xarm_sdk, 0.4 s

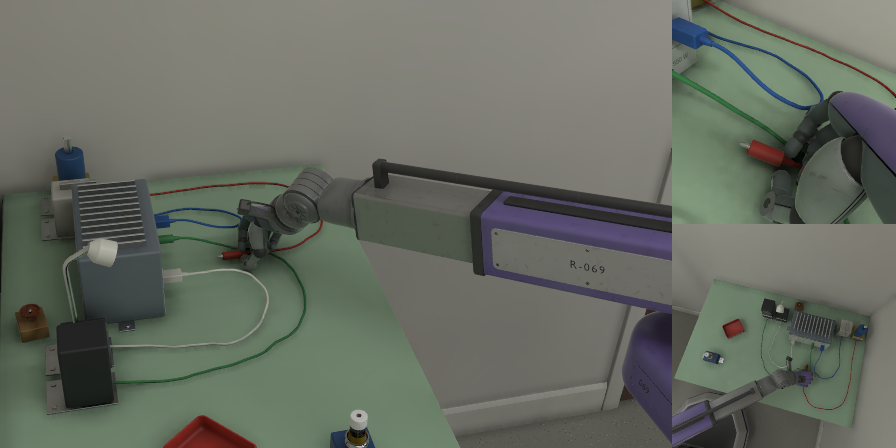R 525 -610 -3, 36 1 -93, -6 -100 -3, 2, tips 18 33 104, 19 63 105, 6 36 87, -9 31 78, -18 33 70. Base. Camera 831 655 961, -29 -77 -56, -95 32 5
arm.set_servo_cartesian([524.7, -610.4, -3.3, -178.0, -21.1, -4.4])
arm.set_gripper_position(18)
arm.move_thumb(17.6, 32.6, 103.7)
arm.move_index(18.5, 62.8, 104.6)
arm.move_middle(6.4, 36.3, 87.0)
arm.move_ring(-8.8, 31.2, 78.3)
arm.move_little(-18.5, 32.6, 70.2)
base.move(0.0, 0.0, 0.0)

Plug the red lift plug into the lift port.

arm.set_servo_cartesian([524.3, -613.0, -3.1, -177.9, -21.2, -4.4])
arm.set_gripper_position(0)
arm.move_thumb(17.6, 37.6, 103.7)
arm.move_index(18.6, 57.7, 103.6)
arm.move_middle(6.4, 36.2, 87.0)
arm.move_ring(-8.8, 31.0, 78.5)
arm.move_little(-18.1, 32.9, 70.5)
base.move(0.1, 0.0, 0.0)
